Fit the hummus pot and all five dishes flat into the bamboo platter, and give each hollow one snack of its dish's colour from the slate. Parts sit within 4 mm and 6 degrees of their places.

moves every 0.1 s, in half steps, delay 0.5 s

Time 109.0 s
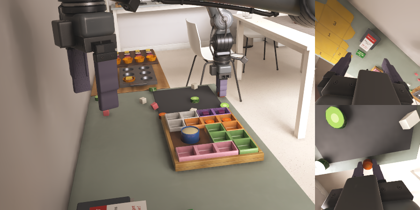C524 R556626551500600500488500599029e527487561 L472547367497600494443503582094e560513371

R498438490
R498436470e471464533
R497442449e475476522
R493460426
R493476411
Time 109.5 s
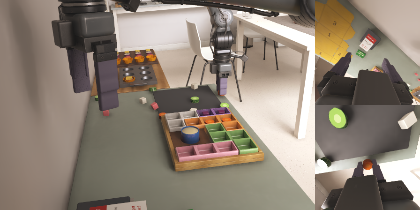C524 R556623551500600500488500599029e526485563 L472547367497600494443503582094e560513371

R492490399
R491498397
R492500394
R493500396
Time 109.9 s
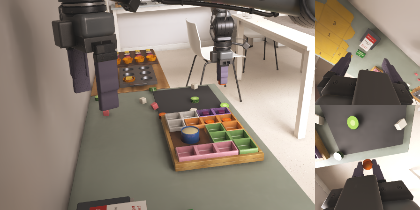C524 R556610545500600500488500599029e520477571 L472547367497600494443503582094e560513371

R493500396e514542458
R493500396e513544455
R491502397e516544449
R492502399e517542446
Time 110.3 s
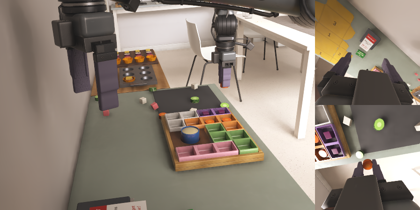C524 R554606521500600500488500599029e524483566 L472547367497600494443503582094e560513371

R491502403e516540442
R493506411e513538441
R496514423
R494522439
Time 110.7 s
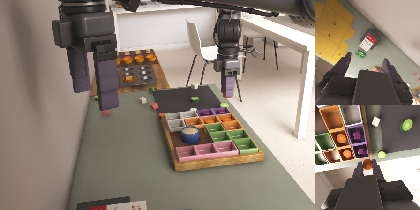C524 R552606497500600500488500599029e527493555 L472547367497600494443503582094e560513371

R495530465
R500532489
R500524500
R500512500
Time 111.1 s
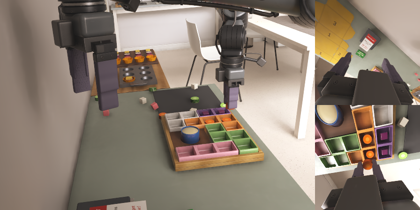C524 R551607476500600500488500599029e531501543 L472547367497600494443503582094e560513371

hold
hold
hold
R501508502
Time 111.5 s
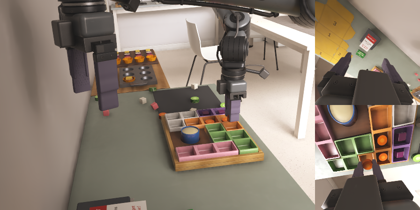C524 R550613470500600500488500599029e532504537 L472547367497600494443503582094e560513371

R501514502
R502516499
R500516500500500500507
hold
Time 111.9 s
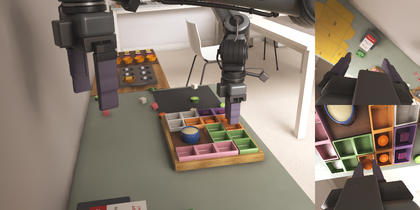C524 R550615470500600500488500599029e533504536 L472547367497600494443503582094e560513371

R500502500
hold
hold
hold
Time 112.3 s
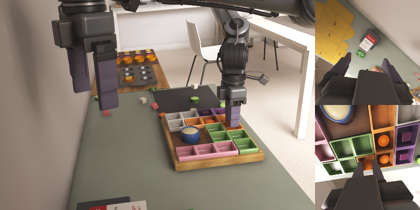C524 R550618470500600500488500599029e533504535 L472547367497600494443503582094e560513371

hold
hold
R500488500
R497474503500502500504
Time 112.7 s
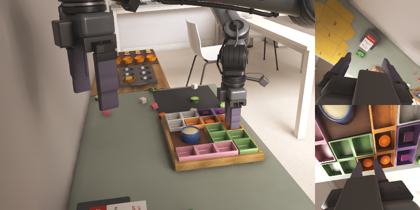C524 R550618470500600500488500599036e533505534 L472547367497600494443503582094e560513371

R486460513500510500500e487486534
R469450523500518500500
R448458536500526500500
R435474545500536500500
R425488552500542500500
R418496557500544500500
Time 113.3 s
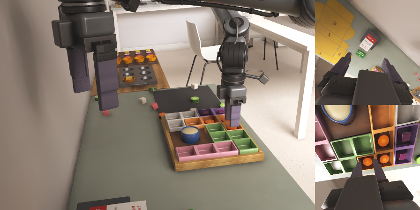C524 R550616470500600500488500599036e533504536 L472547367497600494443503582094e560513371

R417500559500546500500e501468541
R417500559500546500500
R417500559500546500500
R419500559500544500500
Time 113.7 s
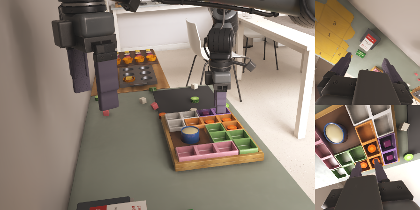C524 R540607477500600500508500600040e531498548 L472547367497600494443503582094e560513371

R422504555501542502500
R425506552501540502500e507496501
R436512544500536500500e502502495
R447518537500530500500e501510488
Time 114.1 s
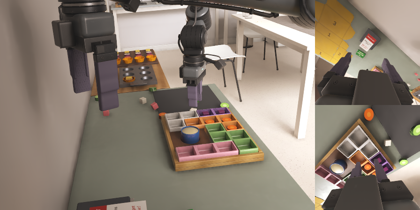C524 R519606492500600500546500589040e533489558 L472547367497600494443503582094e560513371

R468526521500518500500e498516486
R487530510500508500500
R496520502
R498510501
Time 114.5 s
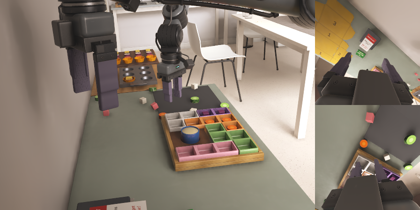C524 R502607504500600500572500570040e535488558 L472547367497600494443503582094e560513371

hold
hold
hold
R500512500
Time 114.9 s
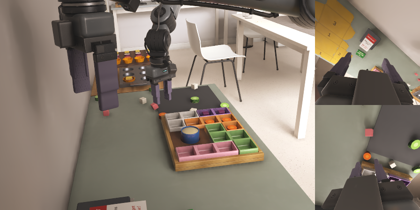C524 R496613508500600500580500560040e534491555 L472547367497600494443503582094e560513371

R500528500
R501540497
R502546499500500500497
R502542499
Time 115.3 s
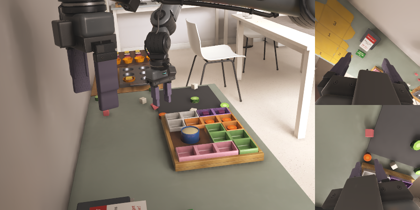C524 R496614508500600500580500560040e534491555 L472547367497600494443503582094e560513371

R500532500500500500496
R500518500
R500506500500500500497
hold
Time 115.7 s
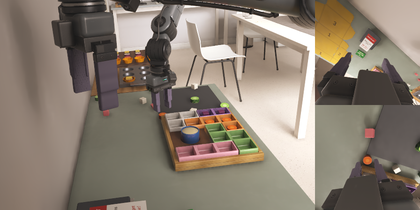C524 R496620508500600500580500560040e533494552 L472547367497600494443503582094e560513371

R500498500500500500497
hold
R500500500500500500497
R500498500
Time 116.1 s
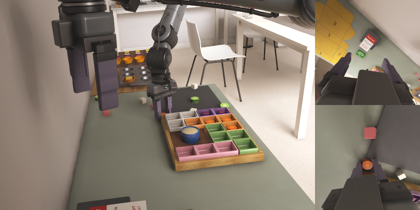C524 R496626508500600500580500560033e531498548 L472547367497600494443503582094e560513371

R500486500
R500472500e502484519
R502452499
R506434495
R520430480
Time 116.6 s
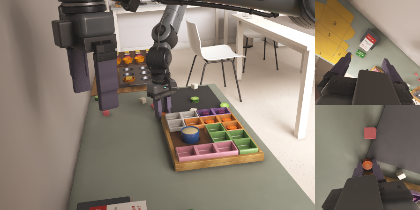C524 R496626508500600500580500561029e531498548 L472547367497600494443503582094e560513371

R532438464
R551460442e520490504
R565482429e513506490
R569494420e511516475
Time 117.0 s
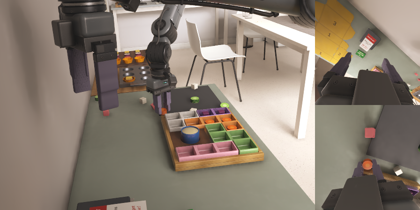C524 R496618508500600500580500560029e534492554 L472547367497600494443503582094e560513371

R568502421e511522466
R560514433e507526462
R547524448e504528461
R526532471e502522466
